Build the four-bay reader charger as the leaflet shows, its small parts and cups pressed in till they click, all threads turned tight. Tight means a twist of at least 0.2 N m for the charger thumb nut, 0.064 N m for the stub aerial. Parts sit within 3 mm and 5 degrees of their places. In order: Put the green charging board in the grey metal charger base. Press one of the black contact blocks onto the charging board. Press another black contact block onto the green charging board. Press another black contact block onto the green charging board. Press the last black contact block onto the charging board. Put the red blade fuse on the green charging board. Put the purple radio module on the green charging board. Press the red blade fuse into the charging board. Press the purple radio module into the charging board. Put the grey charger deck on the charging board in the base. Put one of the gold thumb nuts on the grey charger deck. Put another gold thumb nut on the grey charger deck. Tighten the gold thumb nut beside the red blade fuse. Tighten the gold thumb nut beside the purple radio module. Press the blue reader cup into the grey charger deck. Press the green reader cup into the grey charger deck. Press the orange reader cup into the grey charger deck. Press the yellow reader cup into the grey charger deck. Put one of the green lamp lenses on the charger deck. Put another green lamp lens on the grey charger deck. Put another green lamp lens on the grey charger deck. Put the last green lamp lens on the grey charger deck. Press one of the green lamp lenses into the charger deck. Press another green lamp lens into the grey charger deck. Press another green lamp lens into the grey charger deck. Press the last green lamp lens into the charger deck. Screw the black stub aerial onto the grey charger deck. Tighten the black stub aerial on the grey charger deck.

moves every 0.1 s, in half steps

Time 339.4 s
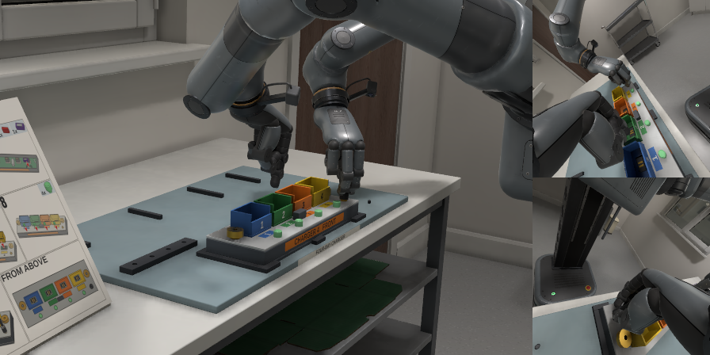C515 R535607622500600500516500401005t517537623i524557623m506560624r487540560e600520673 L501595580500600500461500408000t524456581i523453624m506456575r487460567e515511484

R503500497500556500500t504531484i499487494m500483491e540478507
R503500497501556498500t504529486i499488495m500484492r500501498
R503502497501554498500
R503502497501552498500r500501499e527466495
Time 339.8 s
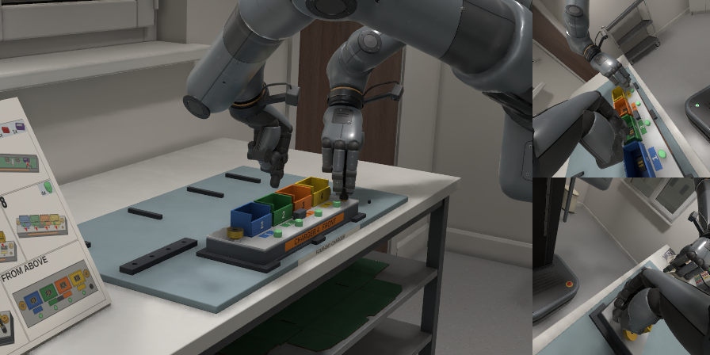C515 R535607622500600500474500403005t517537623i524557623m506560624r487541557e609515674 L501595580500600500461500408000t524456581i523453624m506456575r487460567e515512484

R503502497500546500500t504528487r500501499
R503502497500536500500
R503502499501520498500
hold
